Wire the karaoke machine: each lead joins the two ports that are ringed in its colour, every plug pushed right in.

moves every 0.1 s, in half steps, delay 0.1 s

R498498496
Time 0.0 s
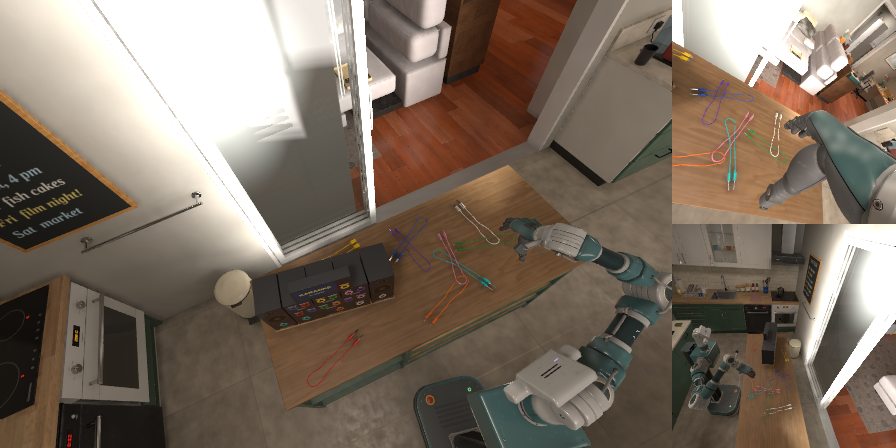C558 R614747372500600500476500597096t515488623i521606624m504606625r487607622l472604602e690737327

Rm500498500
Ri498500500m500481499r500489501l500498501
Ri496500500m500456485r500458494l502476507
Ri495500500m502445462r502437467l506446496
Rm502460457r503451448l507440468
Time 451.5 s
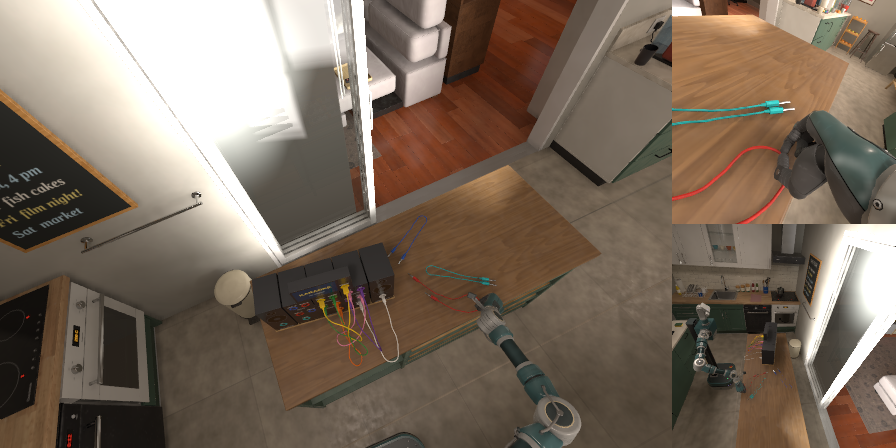C558 R607844354479594527580500560000t518538607i519552608m506544565r490542558l478541552e615771248

hold
R498496496
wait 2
Ri501496497
Rt500500498i500500498m500500502r500500502l501500502
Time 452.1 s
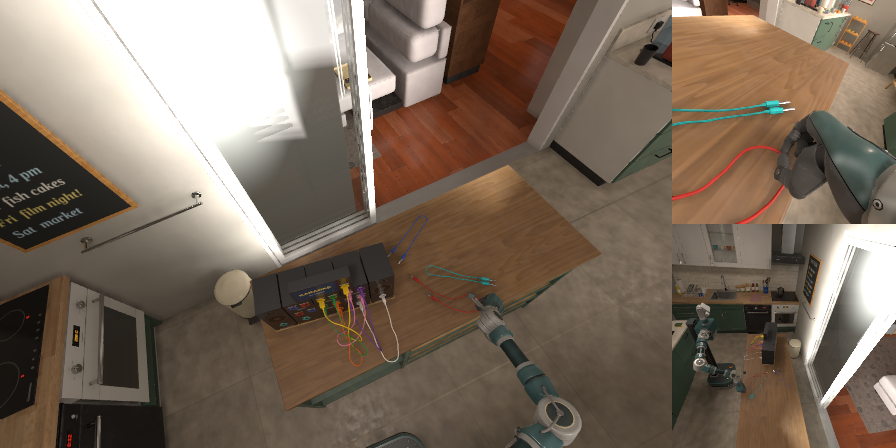C558 R607844354479594527580500560000t518538607i519552608m506544565r490542558l478541552e615771248

Rt500494499i499509499m500500505r500499505l500500503
Rt499489501i498515500r500499503l501497504
Rt499488502i498515500m500500502r500497504l500498505
Rt500493501i499508500m500500502r500498504
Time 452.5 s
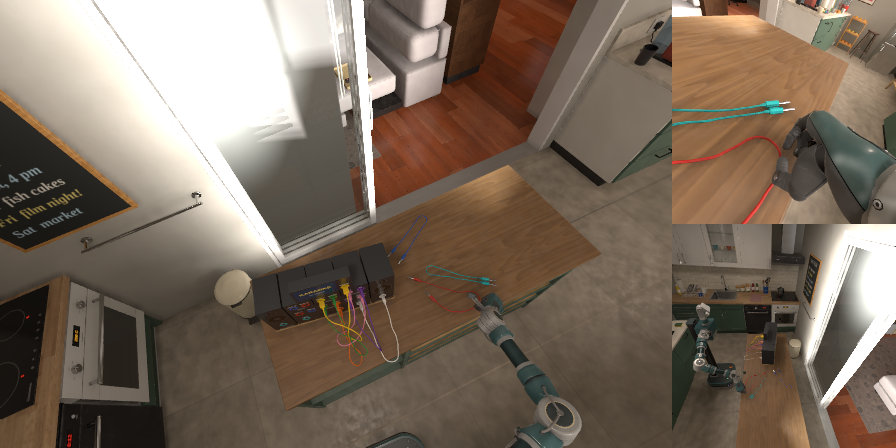C558 R607844354479594527580500560008t517530607i518563608m506544570r490541562l479539556e615771248

Rt500498499m500500504r500499503
Rl501500501
Rr500501501
hold
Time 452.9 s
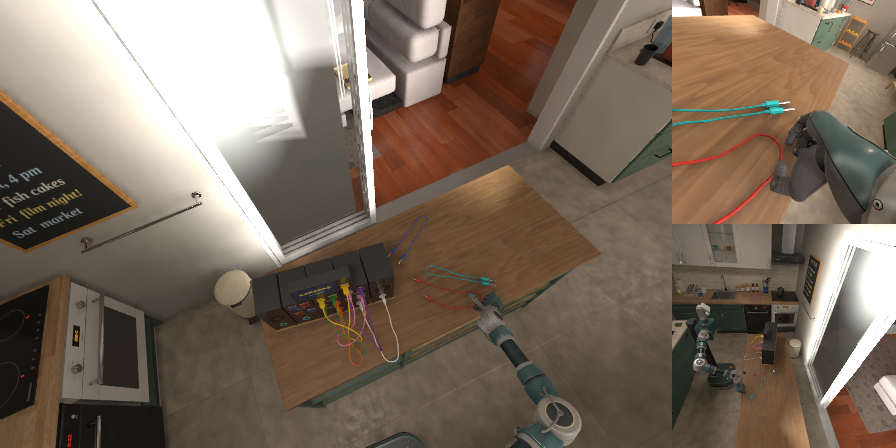C558 R607844354479594527580500560014t517526606i517568607m506544573r490539565l479539559e615771248

hold
R498494496
R498486496
R498474496
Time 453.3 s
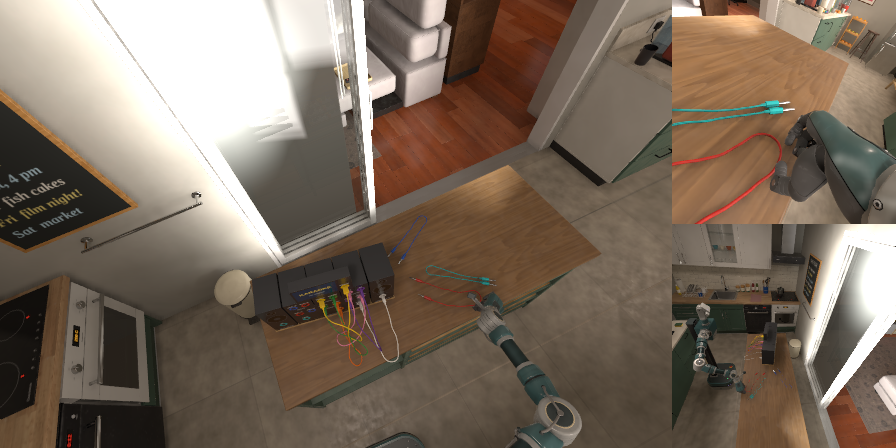C558 R607844354479594527580500560014t517526606i517568607m506544574r490540566l479539559e615771248

R498464496
R499452498
R499446498
R498454496
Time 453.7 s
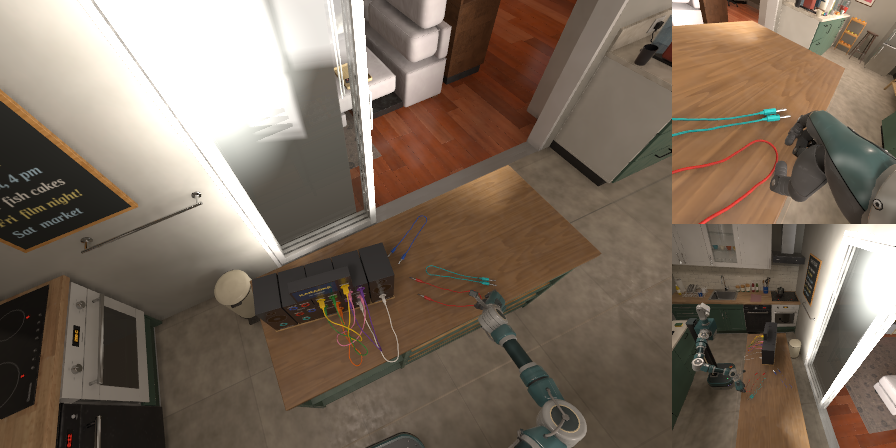C558 R607836354479594527580500560014t517526606i517568607m506544574r490540566l479539559e616769246

R498466496
hold
R499492498
hold
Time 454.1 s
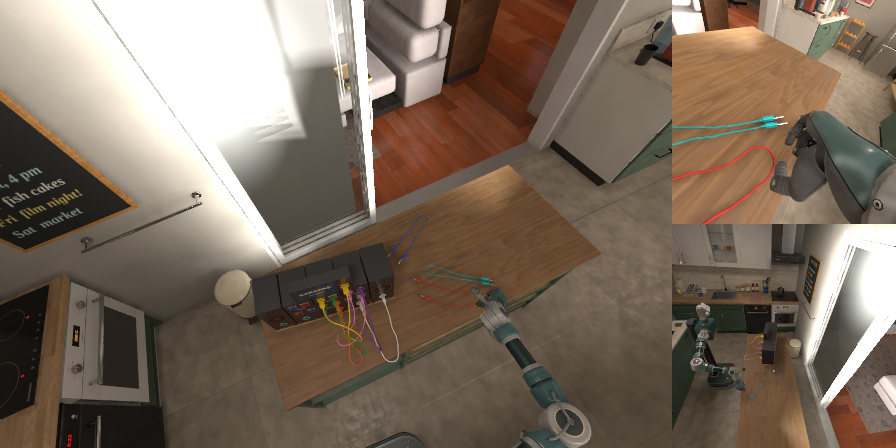C558 R607830354480594527580500560014t517526606i517568607m506544574r490540566l479539559e617767245

hold
R490500503t500502500i500497500
R478502509t500503499i500497499e489500519
R460506522503500501500t501512496i502489495m500500498r500500498l500501498
R446508534504498503500t500502500i500498500m500500501r499500500l500501500
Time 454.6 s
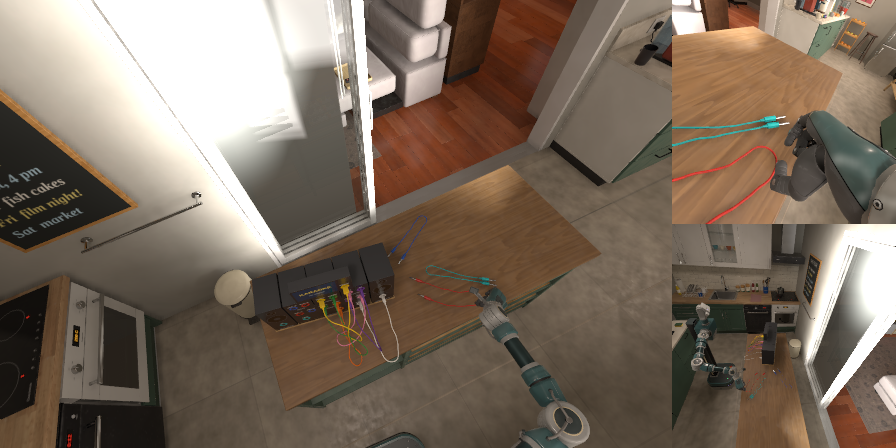C558 R605831355479594527580500560012t517528606i517566607m506544574r490540566l479539559e616768247

R428514543504498503500t501507498i501492498m500500499r500500499l500500499
R418516550504498503500t500495502i499503503m500500501r500500501l500500501
R412516553505498502500t500497502
R413516555505496502500
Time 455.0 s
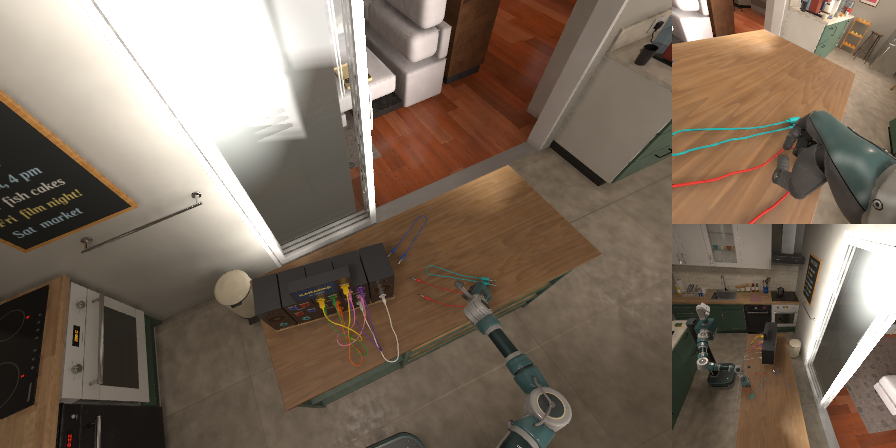C558 R592833364477593529579500561002t518534604i518559606m507544573r490540565l479539559e609771256

R414516552504496503500
R416516551504498503500
R424512545505498502500
R435510540505498502500
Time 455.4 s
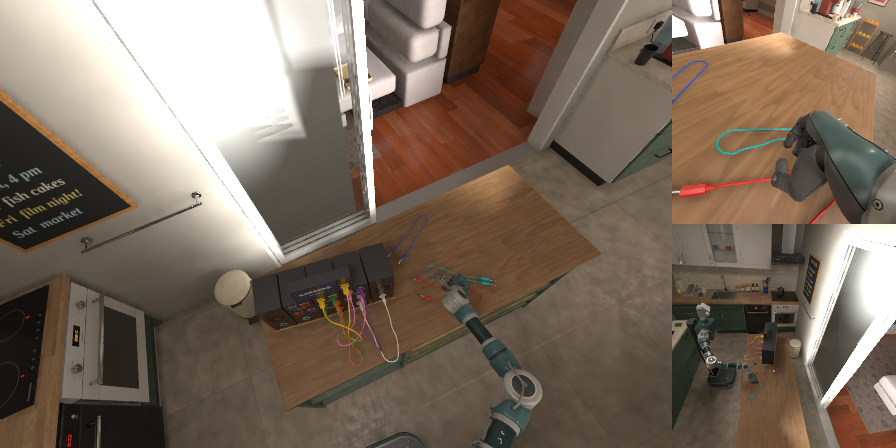C558 R575837375475592531578500563008t518531607i518563608m507544574r490540566l479539559e596776267

R455506527
R470502515
R487500505501500502500
hold
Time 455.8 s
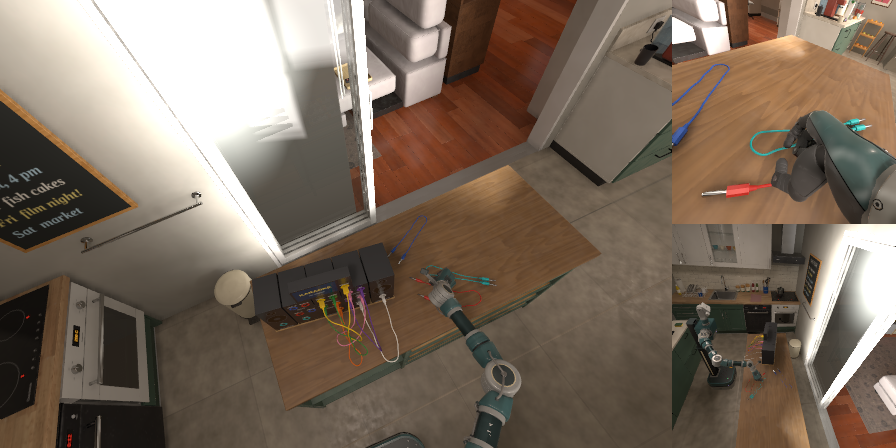C558 R564839382474591532577500563008t518531607i518563608m507544574r490540566l479539559e587778273

hold
hold
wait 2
R490502507
R481508516502500499500
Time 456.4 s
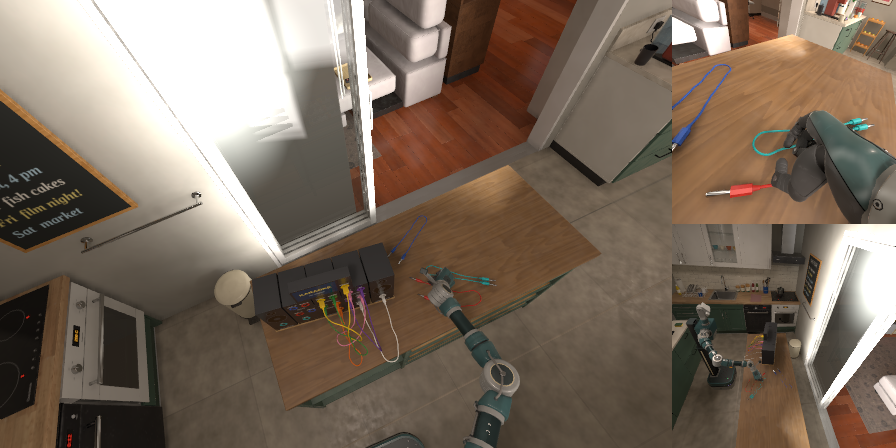C558 R564839382473591532577500564008t518531607i518563608m507544574r490540566l479539559e587778273

R472516525
R471522526
R478522518
R488516508
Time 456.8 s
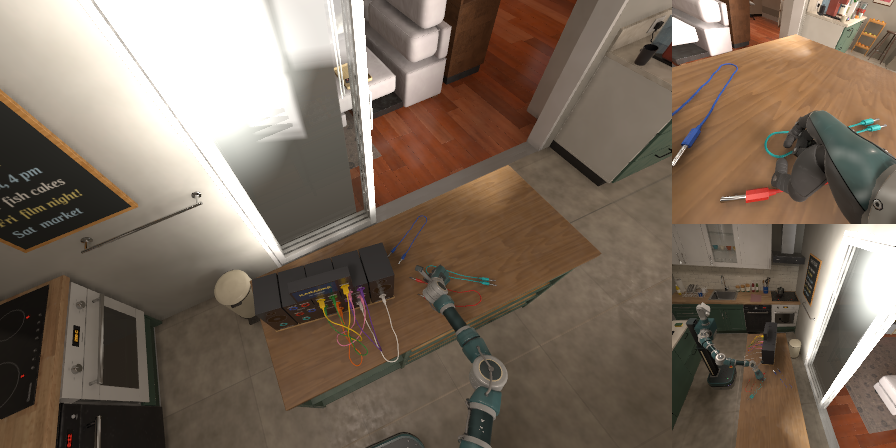C558 R559843387473591533577500564008t518531607i518563608m507544574r490540566l479539559e579781277

hold
hold
hold
hold
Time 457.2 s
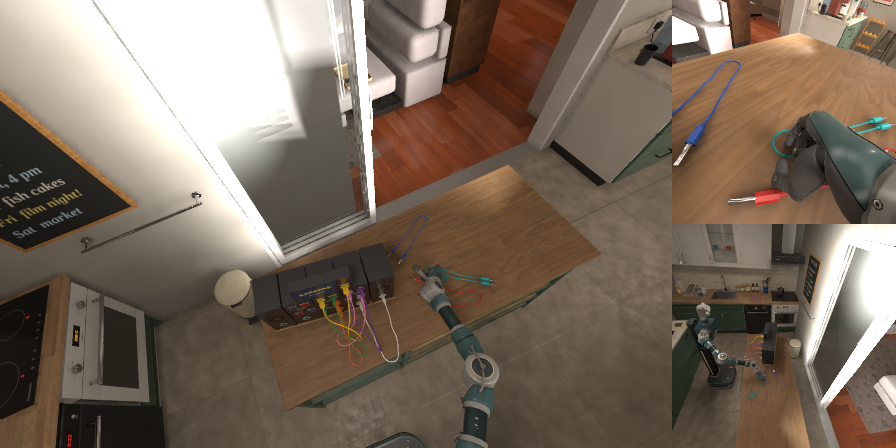C558 R558845389473591533577500564008t518531607i518563608m507544574r490540566l479539559e575782278

R498498496
R498502496
R498504496
R498506496
R500506496
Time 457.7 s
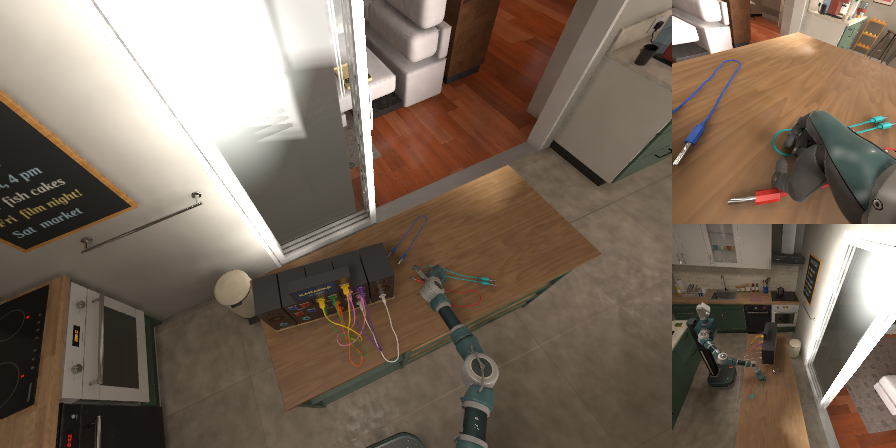C558 R558846389473590533577500564008t518531607i518563608m507544574r490540566l479539559e575782278

R500506496
R500506496
R498506496
R498498496
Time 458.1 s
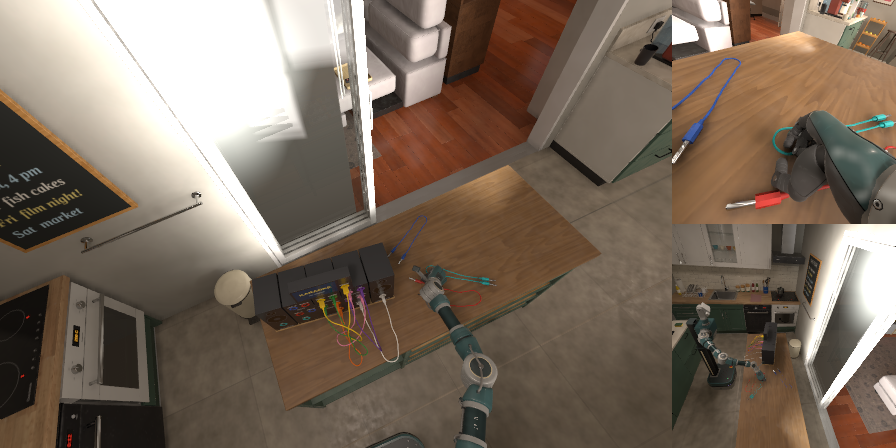C558 R558847389473590533577500564008t518531606i518563608m507544574r490540566l479539559e575783278

hold
hold
hold
Rt500499500
hold
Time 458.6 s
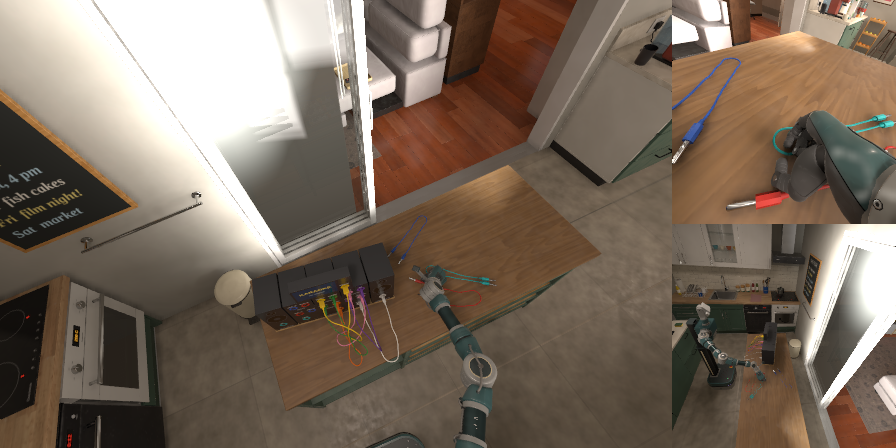C558 R558847389473590533577500564008t518531606i518563608m507544574r490540566l479539559e574783279

hold
Rt500504500i501495500
Rt500505500
R500500496i501495500
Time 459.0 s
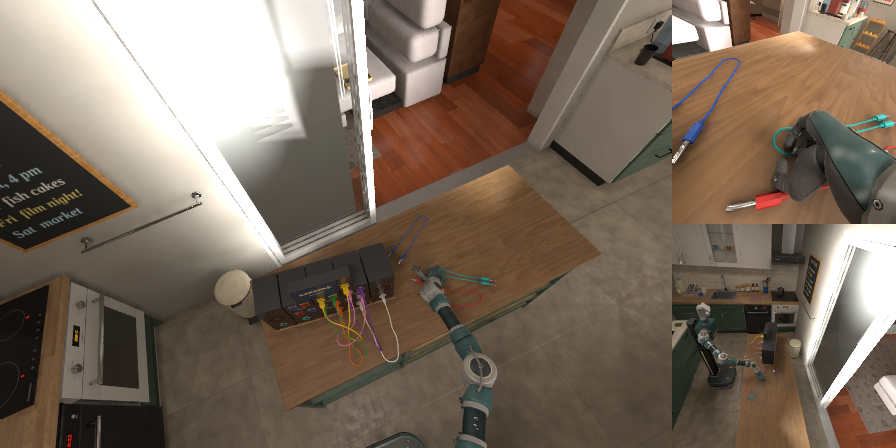C558 R558847389473590533577500564007t518531606i518562608m507544574r490540566l479539559e574783279

R500502496i500495500
Ri500495500
R498502496t499502500i500495500
Rt500503501i501495500
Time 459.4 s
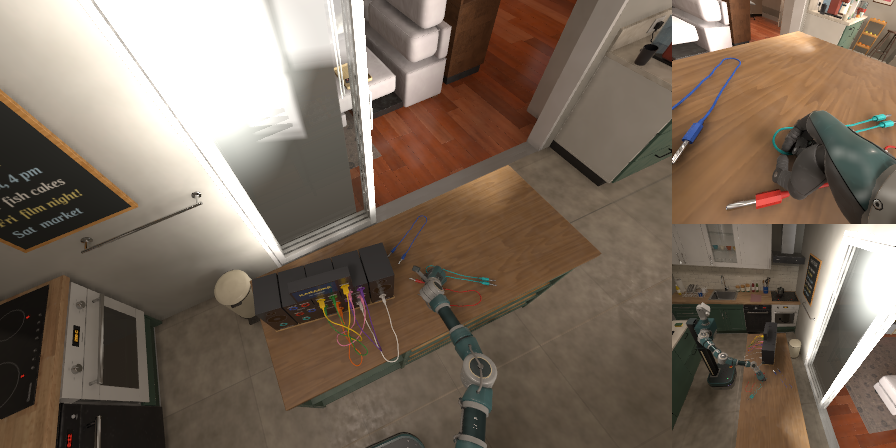C558 R558847389473590533577500563000t518535606i519555608m507544574r490540566l479539559e574783279

R498504496i501495499
Rt500503500i501495499
Rt499504500
Rt499499500i500499499
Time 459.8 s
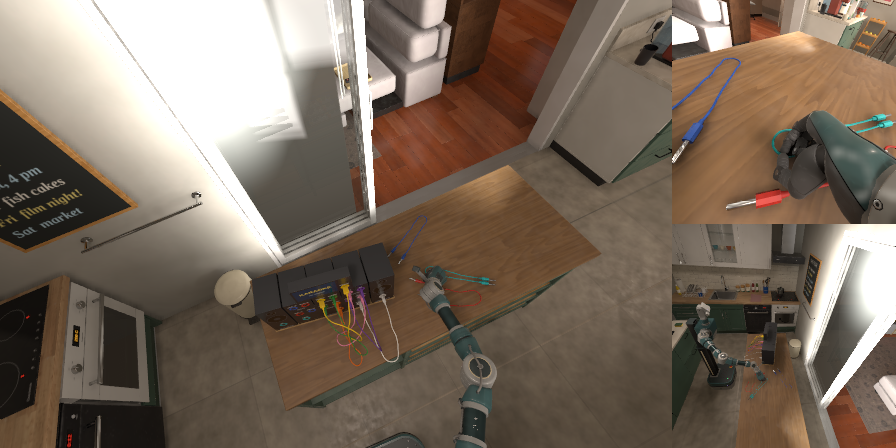C558 R558847389473590533577500564000t518537606i520551608m507544574r490540566l479539559e574783279

Rt499503498i500496497
Rt500506497i501494496m500500497r500500497l500500498
Rt501509496i502492495l501500497
Rm500500497r500500497
Rm500500497r500500497l501501498
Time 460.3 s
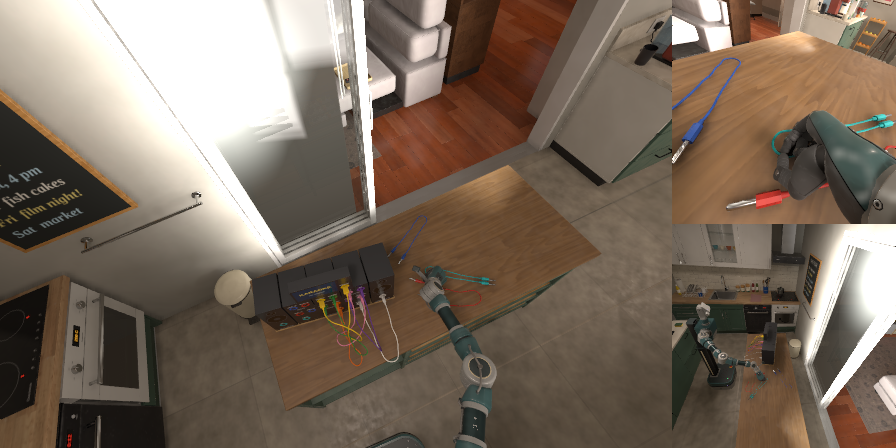C558 R558847389473590533577500563000t518537606i519551608m507544571r490540563l479539557e574783279

Rm500500497r500500497l501500498
Rm500500497r500500497l500500498
Rm500500497r500500497l500500498
Rm500500497l500500498
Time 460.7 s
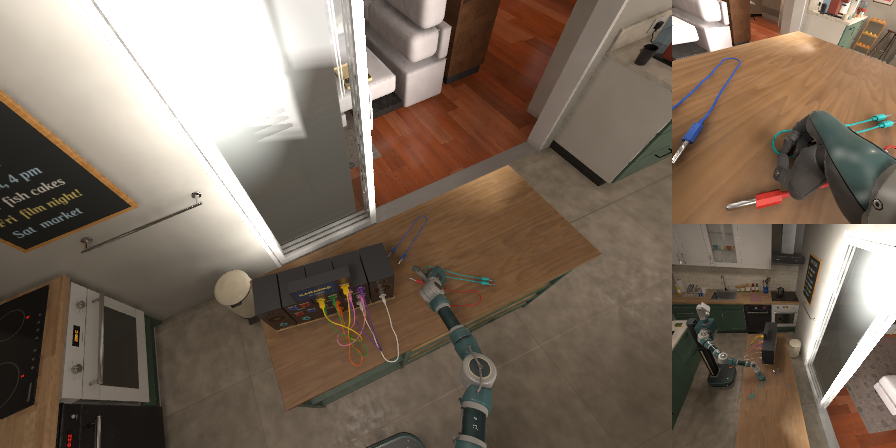C558 R558847389473590533577500563000t518537606i519551608m507544567r490540560l479540554e574783279

Rm500500497r500501498l500501498
Rm500500497l500501498
Rm500501498r500501498
R498496496r499501499l500501499
R498494496r499501499
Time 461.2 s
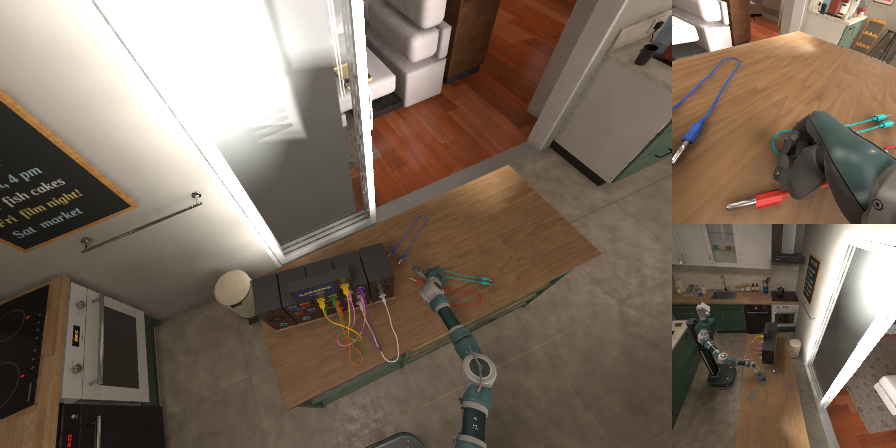C558 R558847389473590533577500563000t518537606i519551608m507544563r490541557l479541552e574783279

R498490496500498500500r499502499
R498480496t500506497i501494496
R498470496t500504498i501496497
R498462496499500498500m500500501r500500501
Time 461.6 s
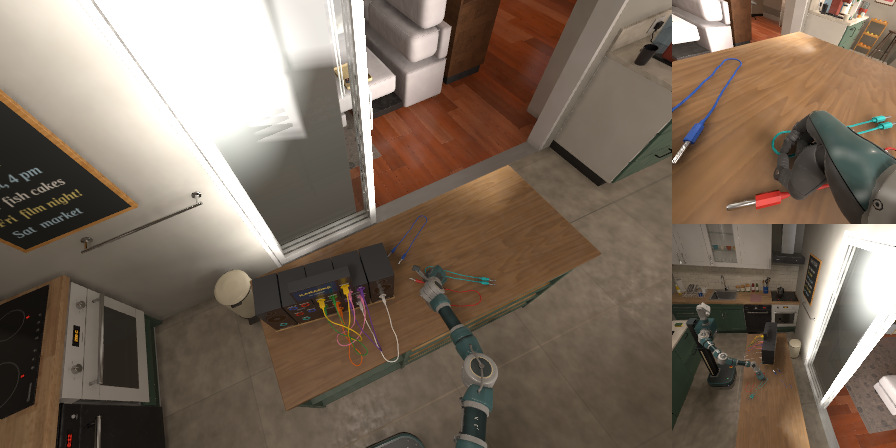C558 R558846389473591533577500564000t518538606i519551608m507545563r490543556l478542551e575782278

R498460496l501500501
R497462495m500500501
R498468496m500500501r500500501
Rl500499501
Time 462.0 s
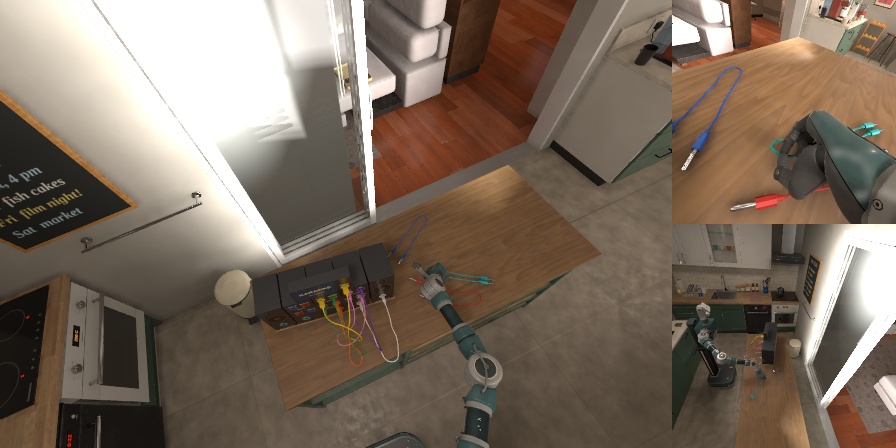C558 R558839389474591532577499564000t518538606i519551608m507545564r490542557l479542552e577779278

R498494496
hold
hold
hold
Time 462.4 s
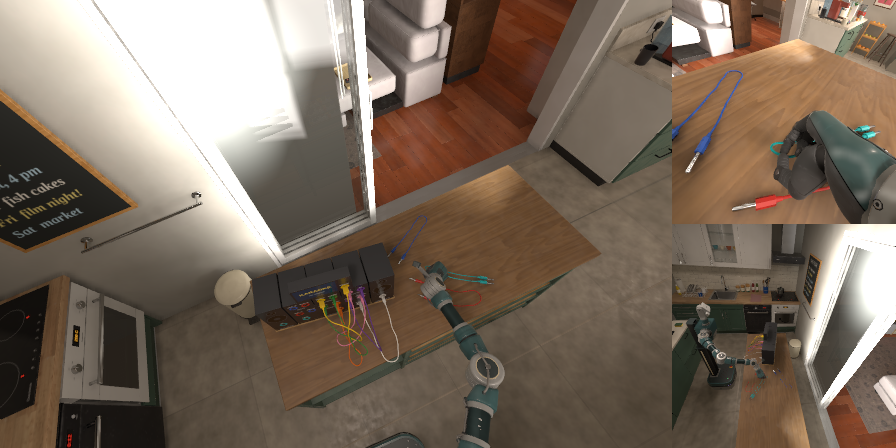C558 R558837389474591532577500564000t518538606i519551608m507545565r490542558l478541553e578778278

hold
R500498496
hold
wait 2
R502486495
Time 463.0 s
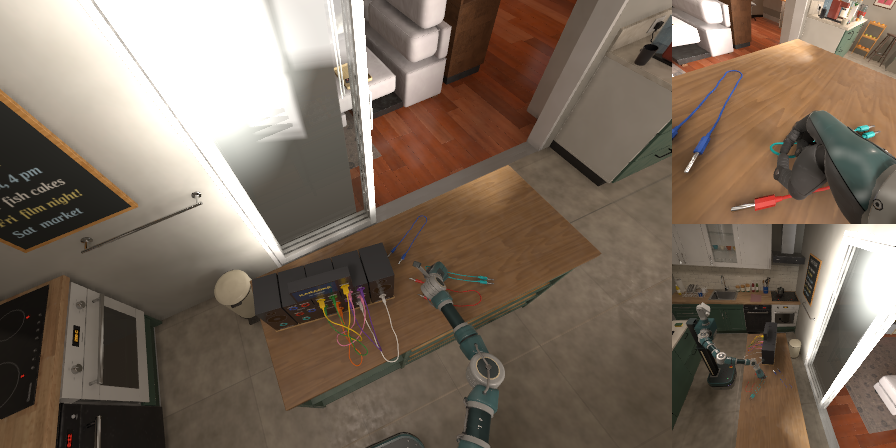C558 R558837389474591532577500564000t518538606i519551608m507545565r490542558l478541553e578778278

R505470493503498501500
R513446491504496500500
R521426489506496499500
R526406489508494498500
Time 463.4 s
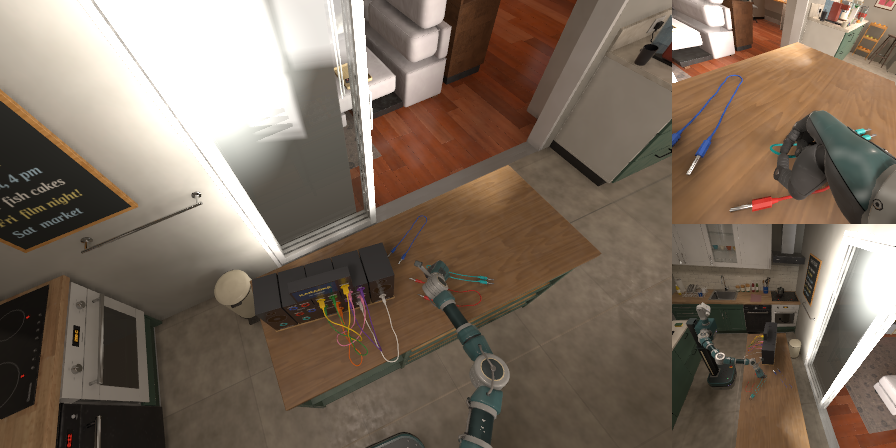C558 R560832388473590533576499565000t518538606i519551608m507545565r490542558l478541553e581776277

R528394488508494498500
R529390487509492500500
R529390487511492499500
R531390487510494497500
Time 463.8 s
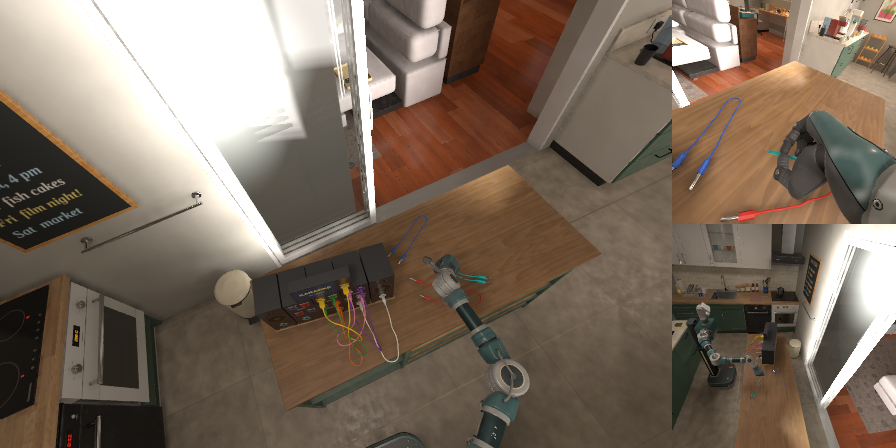C558 R565811387472589537573494568000t518538606i519551608m507545565r490542558l478541553e591769273

R529388487510494497500
R527390487509494500500
R529390486509492500500
R529390486510492497500
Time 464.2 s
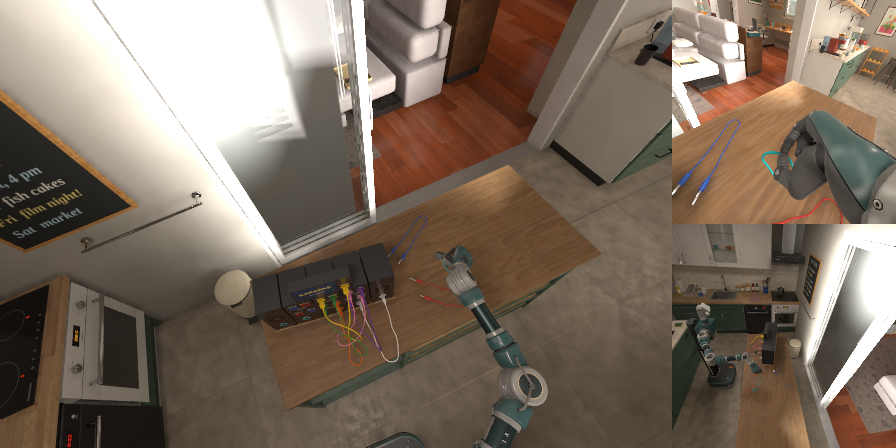C558 R572789385472586542570488571000t518538606i519551608m507545565r490542558l478541553e597763268

R525392483510494497500
R515400472508494498500
R502408459506494499500
R486416440506494499500
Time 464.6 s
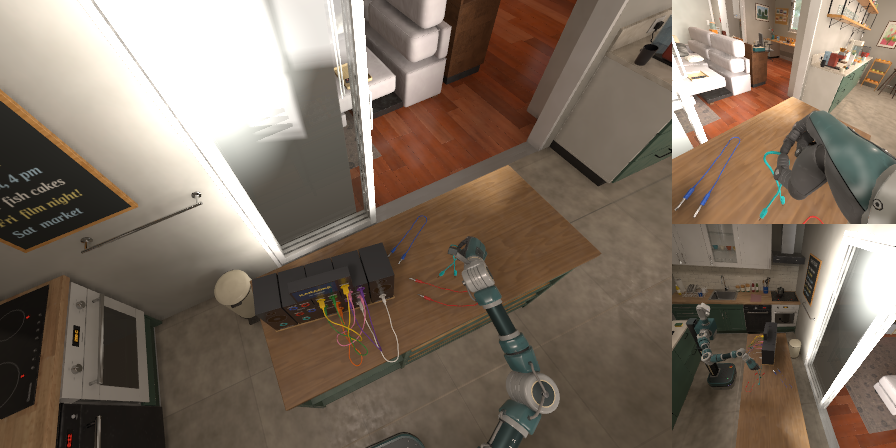C558 R577767382471584546566483573000t518538606i519551608m507545565r490542558l478541553e601757265

R474422426506496499500
R465428417506496499500i501495497
R460430415506496499500t500505498l500501499
R460432415504496500500t500506497i501494496m500500499r500500499
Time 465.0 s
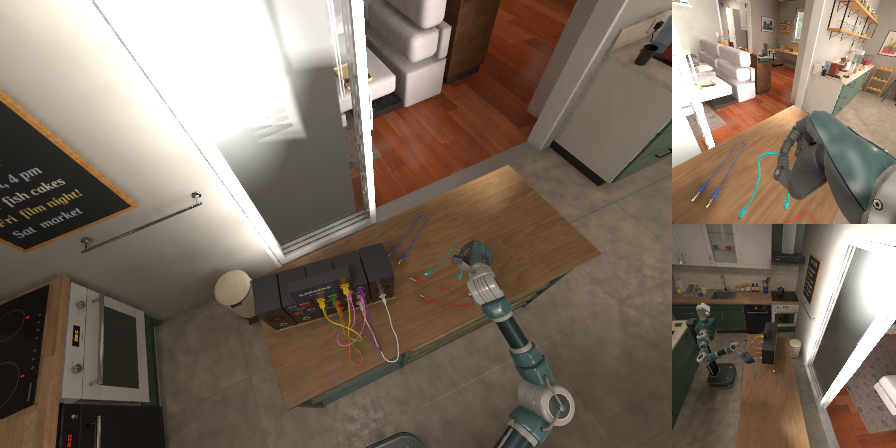C558 R573751368470582549563479574000t518538606i519551608m507545565r490542558l478541553e606755259

R460430415504496500500t500507497i501493496
R459432413504496498500t500507496i501492495r500501498
R460432415504496498500t501508496m500500499l501500499
R463438422i501492494e504480491
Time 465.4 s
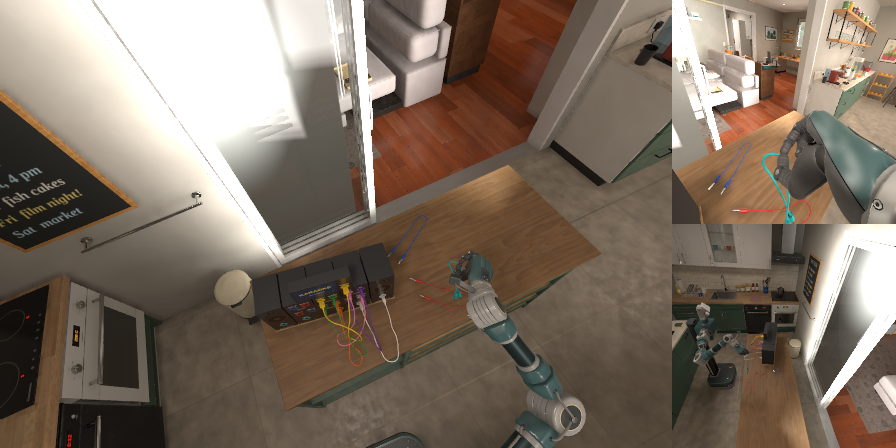C558 R565737351470580551561475575000t518538607i520551608m507545564r490543557l478542552e609753255

R466446432503496501500t499509495
R475462450
R484474468502498499500t500506497i501494496
R492486484t500504498i501495497
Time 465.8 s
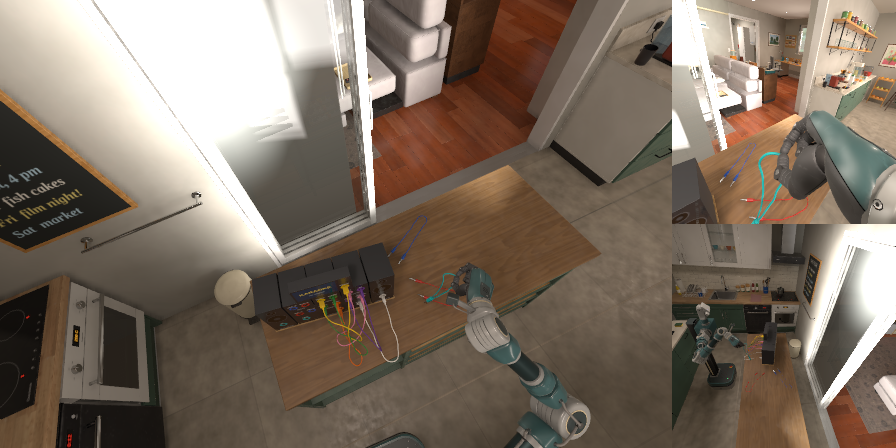C558 R559727338469579553560473576000t518538606i519551608m507545563r490543556l478542551e610749254

Rm500500501r500500501l500500501
Rr500499501
Rm500500502r500499501
Rr500500501
